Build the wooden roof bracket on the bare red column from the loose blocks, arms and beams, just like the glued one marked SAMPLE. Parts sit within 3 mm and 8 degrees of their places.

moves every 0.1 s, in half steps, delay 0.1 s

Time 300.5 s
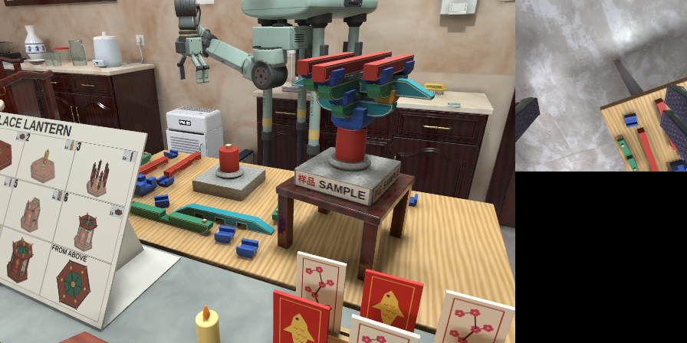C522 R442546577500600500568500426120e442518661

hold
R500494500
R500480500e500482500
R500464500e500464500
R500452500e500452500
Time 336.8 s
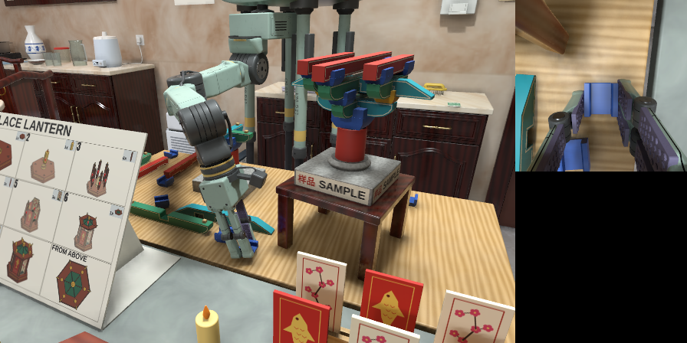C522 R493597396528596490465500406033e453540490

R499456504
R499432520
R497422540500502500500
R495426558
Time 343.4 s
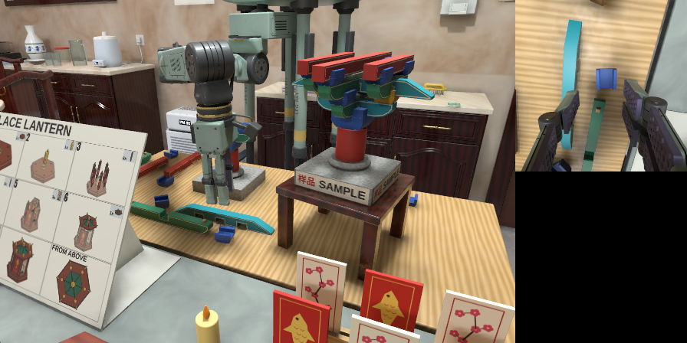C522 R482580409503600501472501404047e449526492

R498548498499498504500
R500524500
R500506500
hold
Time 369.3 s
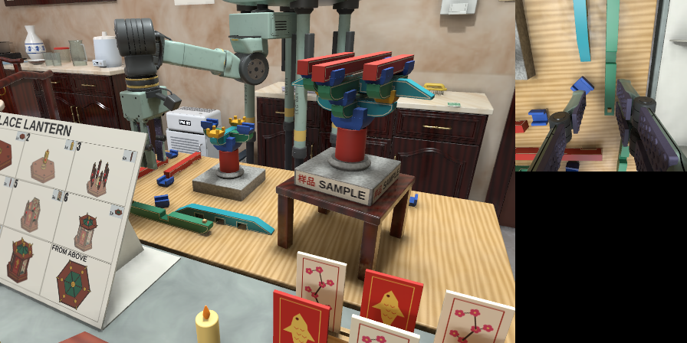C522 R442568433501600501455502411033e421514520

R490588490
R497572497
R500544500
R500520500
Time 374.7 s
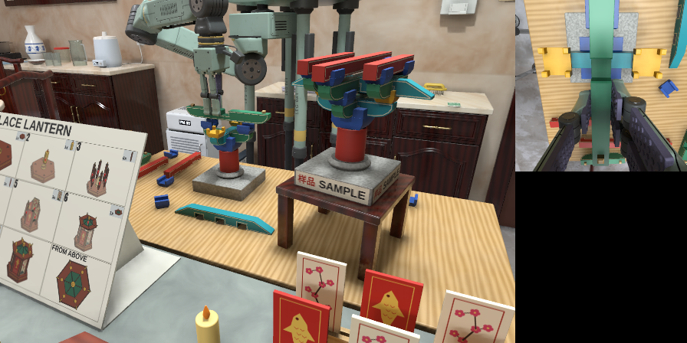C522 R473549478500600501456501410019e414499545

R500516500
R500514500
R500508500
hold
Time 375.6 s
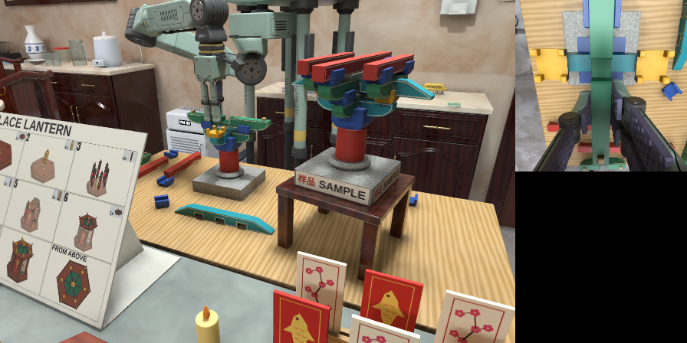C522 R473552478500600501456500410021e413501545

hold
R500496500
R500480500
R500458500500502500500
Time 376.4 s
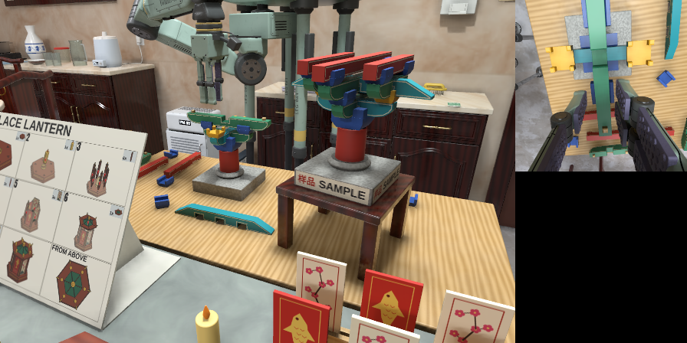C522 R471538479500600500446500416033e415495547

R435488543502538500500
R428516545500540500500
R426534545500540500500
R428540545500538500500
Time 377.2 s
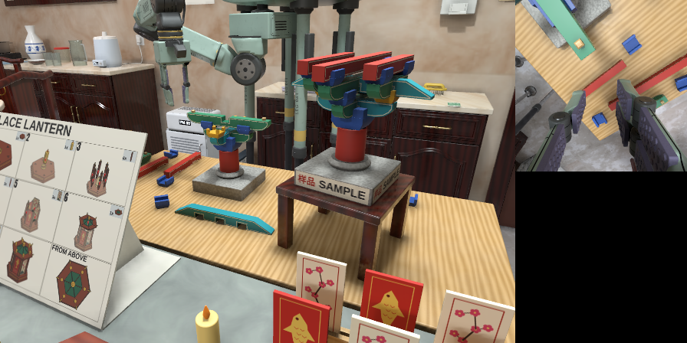C522 R441547498501600500409501459033e410500582

R429542541502538502500
R429544541502538502500
R429546541500540500500
R429548541500540500500
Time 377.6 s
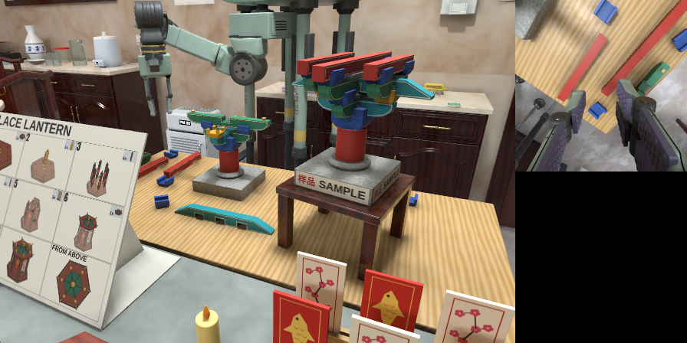C522 R428555505500600501402501481033e411503591

R433552540500538500500
R436556539500538502500
R439562535500538502500
R445566533500538502500
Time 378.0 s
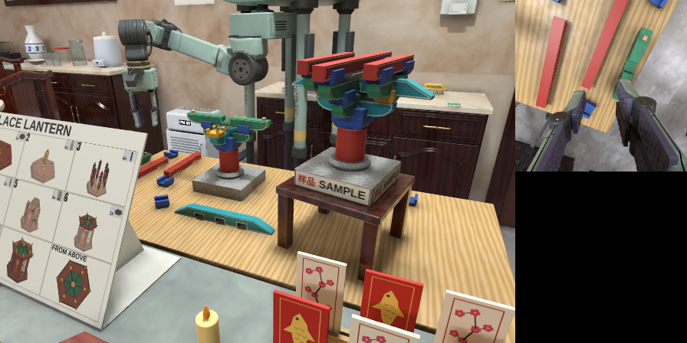C522 R413568514501600500401501513033e413509605

R457572525500538502500
R466574521500536502500
R481566512500524500500
R491550504500512500500e495526503
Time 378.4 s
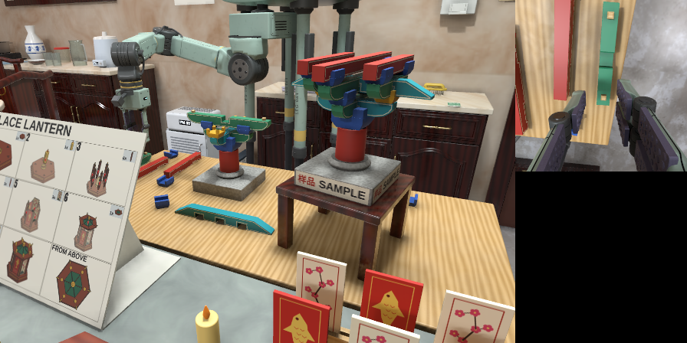C522 R406581518501600500406501534033e413513608

R498528500e496520501
R500510500500502502500
hold
hold
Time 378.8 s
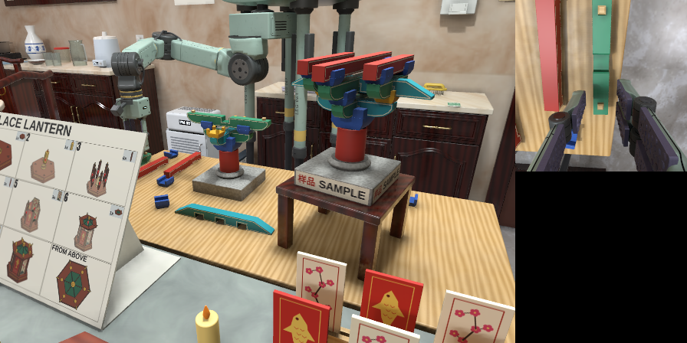C522 R406586519501600500407501538033e412517609

R502512500
R502524500
R502534500
R500534500
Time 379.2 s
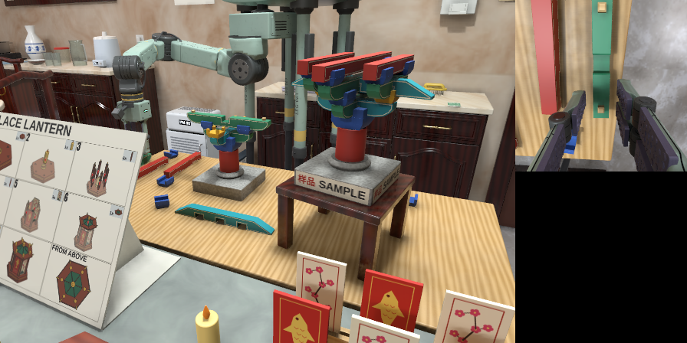C522 R406589519500600500407500538033e412518609

R500528500
R500518500500500500477
R500510500
R500506500
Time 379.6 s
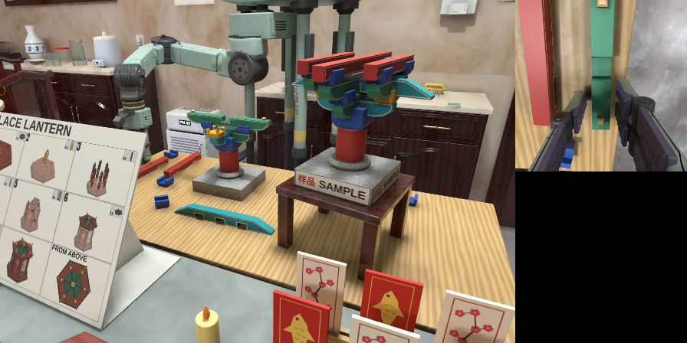C522 R406594519500600500407500538029e412521608

hold
hold
hold
R500498500
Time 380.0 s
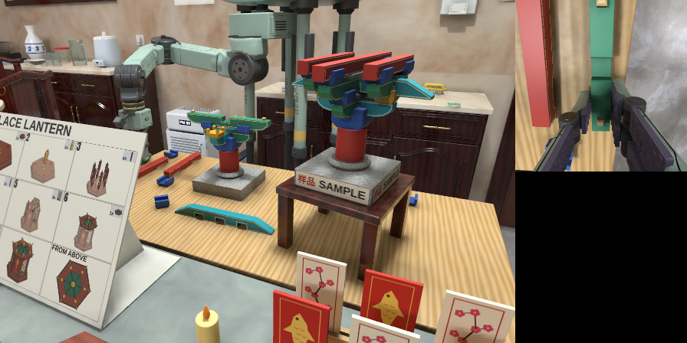C522 R406595519500600500407500538019e412521608

R500480500
R502458498500498500500
R509432496500486500500
R516418493502474500500
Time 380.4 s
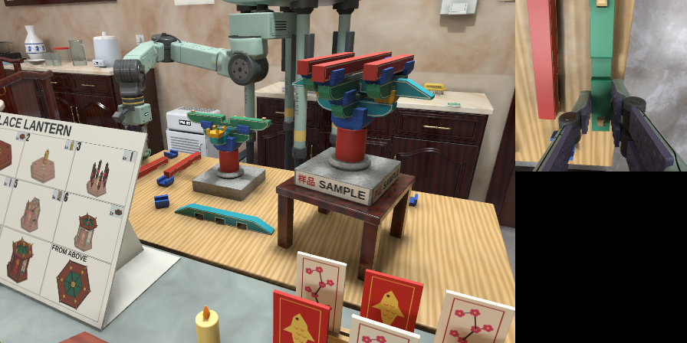C522 R406589518500600500407500536019e412519608

R523418489502468500500
R527428488500470498500
R521454490500480498500
hold
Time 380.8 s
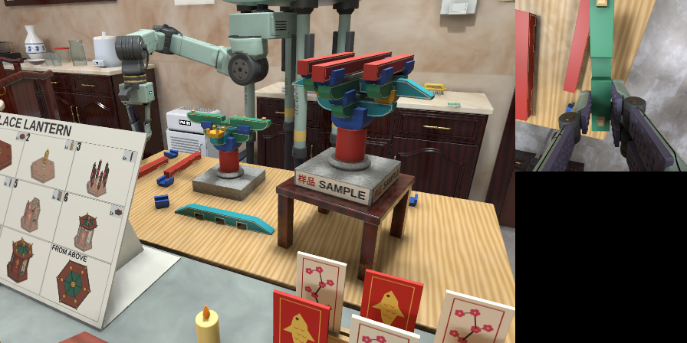C522 R411573516500600500401500516019e413512607

hold
hold
R509484496500494500500
R518464492500484500500
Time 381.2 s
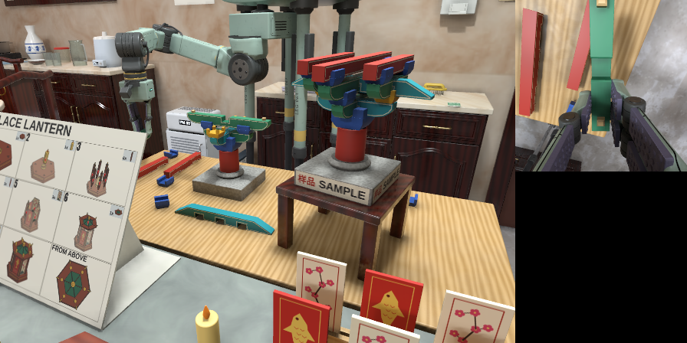C522 R412572516501600500401501514019e413511606

R530444486500474500500
R537432484500468500500
R543426481500466500500
R548424480500464500500
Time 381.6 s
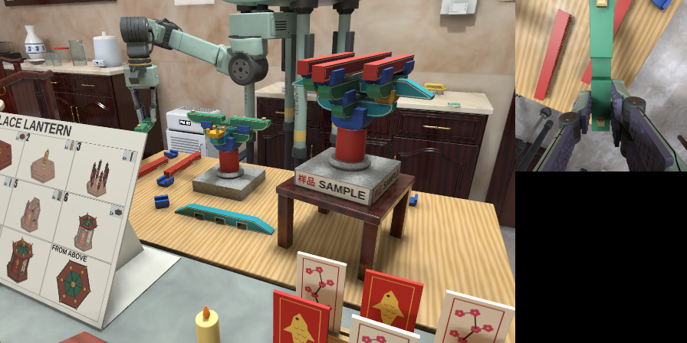C522 R418561513500600500400500496019e413507604

R552424477500462500500
R555428476500462498500
R562434473500462498500
R566444472500464498500
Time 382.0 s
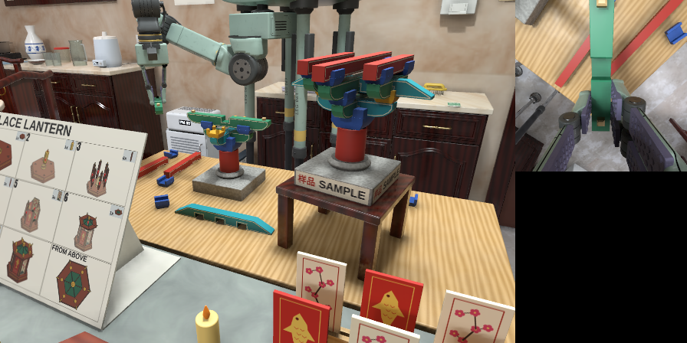C522 R429545509500600500405500470019e413501597

R572452471500464500500
R579460469500462500500
R585472468500462500500
R585484468500464498500
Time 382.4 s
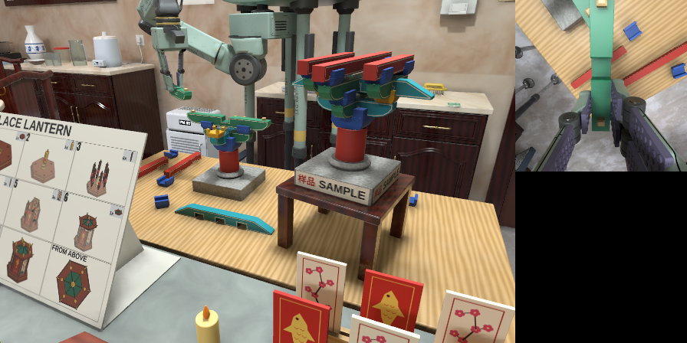C522 R444536503500600500416500446019e413496586

R585494468500464498500
R587502469500464498500
R589510469500462500500e500498418
R587516471498462500500e494526402
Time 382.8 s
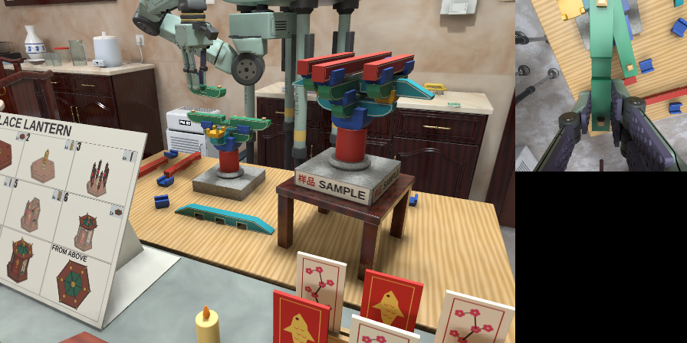C522 R462535496500600501433500426019e413492571

R580526471498464498500e496534403
R567536474500468498500
R542542485500478498500
R520540494498486500500
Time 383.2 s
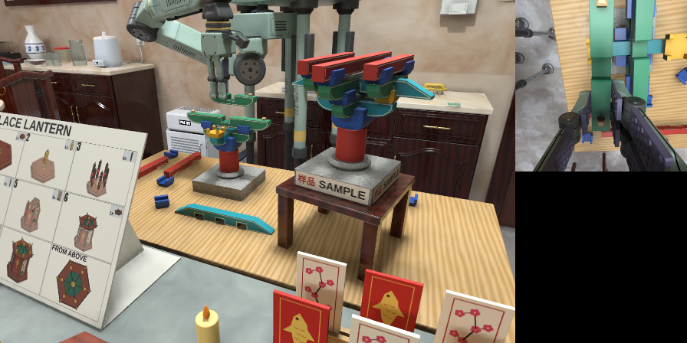C522 R478542491499600501454501411019e413497551

R504526499
hold
hold
hold
hold
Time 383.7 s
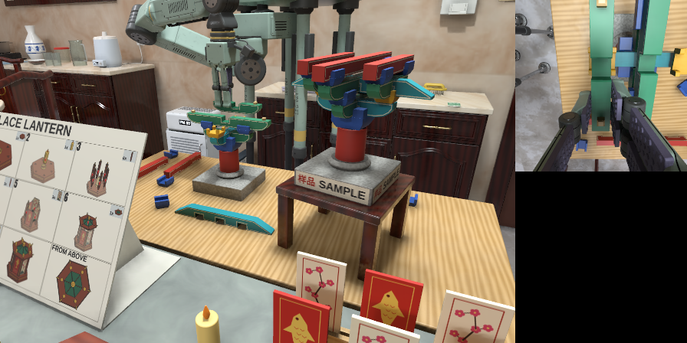C522 R479545491500600500456500410019e412499550

R500506498
R500512498
R500518500
R500518500
R500516500
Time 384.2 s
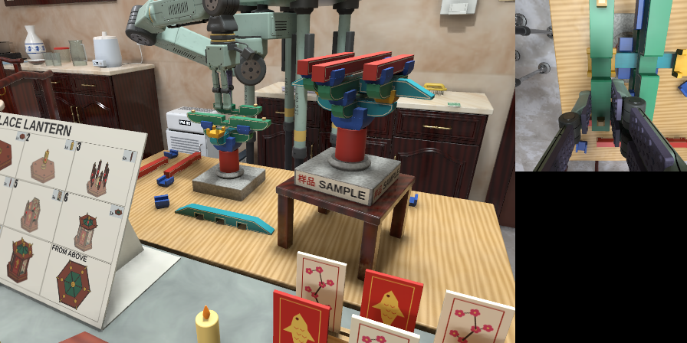C522 R479547490500600500456500410019e412499550

R500514500
R500512500
R500512500
R500508500
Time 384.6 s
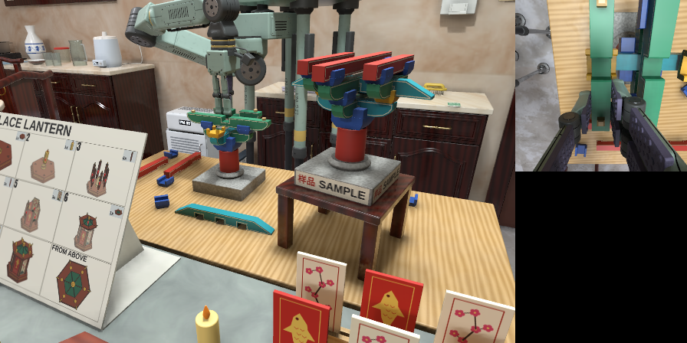C522 R479551490500600500456500410019e412501550

hold
hold
R500500500500498500515
R500500500500498500511
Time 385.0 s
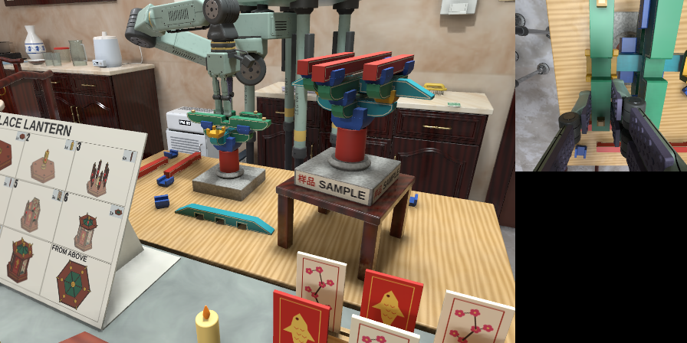C522 R479552490500600500456500410019e412501550

hold
hold
R500496500
R500480500
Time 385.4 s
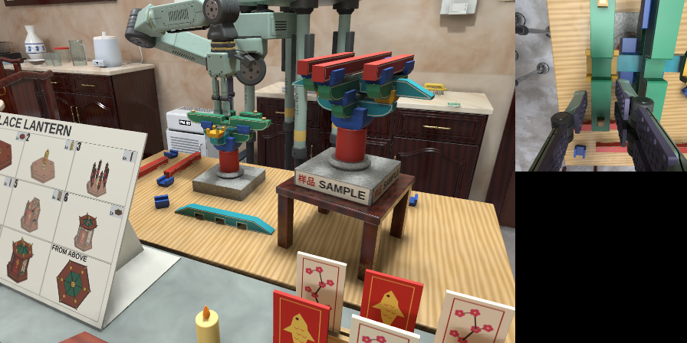C522 R479552490500600500457500410030e412501550

R497460497
R482442488502502500500
R463436475502502500503
R438452459500502500500
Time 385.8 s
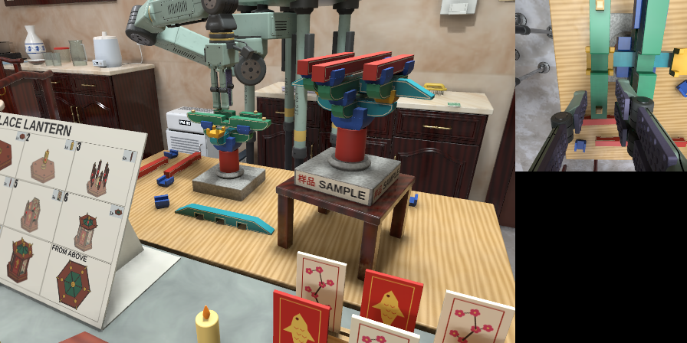C522 R476543489500600501456501410030e413498550

R418472444
R405494441500502500500
R402508443
R399518450500502502500
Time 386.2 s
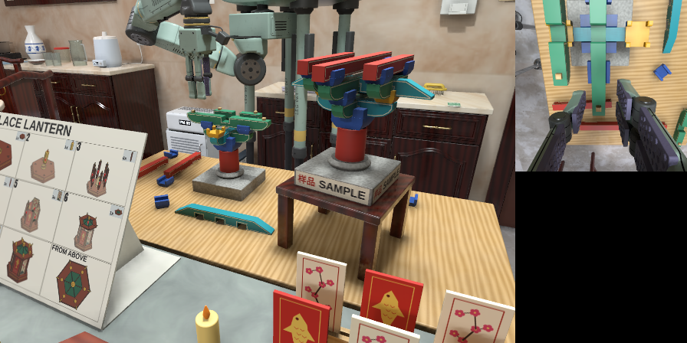C522 R460538478501600501455501411033e411501550

R396526452500502502500
R397532458500502502500
R396538460500502502500
R398540462
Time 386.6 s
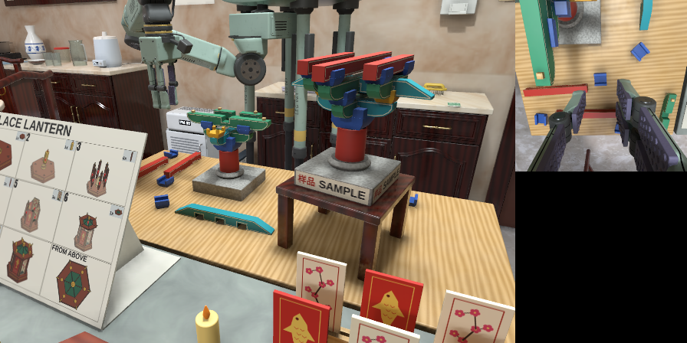C522 R442542470501600501454502411033e410505550

R397542464498502502500e498504500
R395544466498502502500e500498498
R398542469497502503500
R399548467499502504500
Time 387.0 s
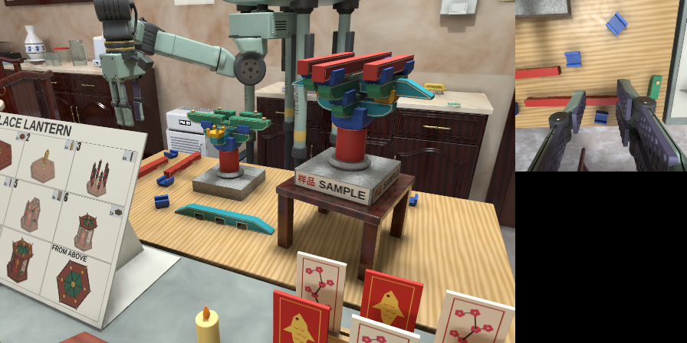C522 R421550463501600501453502412033e409508550

R398552469500502502500
R404556470500502502500
R404560470498502502500
R411568469498502502500
